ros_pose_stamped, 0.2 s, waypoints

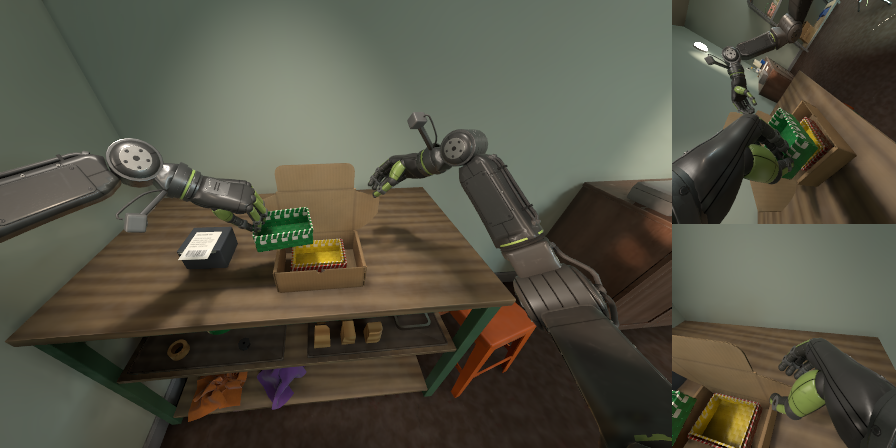R 639 -103 228, -3 65 -76, 100 3 -1, 36, tips 15 21 124, 21 72 125, 4 73 125, -12 73 122, -27 75 109. L 506 185 203, 33 -16 -93, -2 98 -18, 0, tips 15 -39 124, 20 -54 125, 4 -52 125, -13 -50 121, -28 -50 110. Base. Head 0 37. Camera 110 1 512, 79 0 -61, 0 -100 0
right_pose: {position: {x: 0.6395, y: -0.1031, z: 0.2281}, orientation: {x: -0.656, y: -0.671, z: -0.237, w: 0.252}}
right_gripper: {position: 0.0362}
right_thumb: {thumb_x: 0.0146, thumb_y: 0.0214, thumb_z: 0.1240}
right_index: {index_x: 0.0210, index_y: 0.0724, index_z: 0.1250}
right_middle: {middle_x: 0.0041, middle_y: 0.0727, middle_z: 0.1253}
right_ring: {ring_x: -0.0124, ring_y: 0.0734, ring_z: 0.1217}
right_little: {little_x: -0.0273, little_y: 0.0750, little_z: 0.1093}
left_pose: {position: {x: 0.5058, y: 0.1853, z: 0.2026}, orientation: {x: -0.023, y: 0.982, z: -0.087, w: 0.166}}
left_gripper: {position: 0.0000}
left_thumb: {thumb_x: 0.0150, thumb_y: -0.0393, thumb_z: 0.1238}
left_index: {index_x: 0.0203, index_y: -0.0535, index_z: 0.1250}
left_middle: {middle_x: 0.0042, middle_y: -0.0520, middle_z: 0.1247}
left_ring: {ring_x: -0.0126, ring_y: -0.0500, ring_z: 0.1214}
left_little: {little_x: -0.0280, little_y: -0.0503, little_z: 0.1095}
base: {forward: 0.0000, left: 0.0000, turn_left: 0.000}
head: {pan: -0.001, tilt: 0.650}

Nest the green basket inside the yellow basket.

right_pose: {position: {x: 0.6392, y: -0.1035, z: 0.2281}, orientation: {x: -0.656, y: -0.671, z: -0.237, w: 0.252}}
right_thumb: {thumb_x: 0.0143, thumb_y: 0.0203, thumb_z: 0.1243}
right_index: {index_x: 0.0209, index_y: 0.0719, index_z: 0.1255}
right_middle: {middle_x: 0.0041, middle_y: 0.0726, middle_z: 0.1254}
right_ring: {ring_x: -0.0125, ring_y: 0.0733, ring_z: 0.1217}
right_little: {little_x: -0.0280, little_y: 0.0751, little_z: 0.1088}
left_pose: {position: {x: 0.5413, y: 0.1490, z: 0.1864}, orientation: {x: 0.033, y: 0.979, z: -0.101, w: 0.173}}
left_gripper: {position: 0.0004}
left_thumb: {thumb_x: 0.0145, thumb_y: -0.0522, thumb_z: 0.1189}
left_index: {index_x: 0.0199, index_y: -0.0451, index_z: 0.1216}
left_middle: {middle_x: 0.0043, middle_y: -0.0499, middle_z: 0.1237}
left_ring: {ring_x: -0.0119, ring_y: -0.0479, ring_z: 0.1212}
left_little: {little_x: -0.0278, little_y: -0.0511, little_z: 0.1095}
